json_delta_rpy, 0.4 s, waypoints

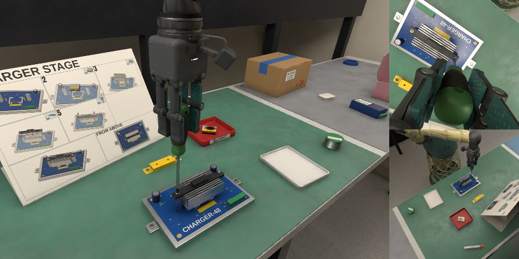R 695 40 230, 0 1 -100, -50 87 1, 31. Base. Camera 341 163 440, 79 -34 -51, -38 -92 3

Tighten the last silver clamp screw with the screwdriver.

{"arm": {"position": {"x": 0.1, "y": 0.9, "z": -5.2}, "rotation": {"roll": -0.4, "pitch": -0.3, "yaw": -36.6}, "grip": 0.20}, "base": {"forward": 0.0, "left": 0.1, "turn_left": 0.0}}
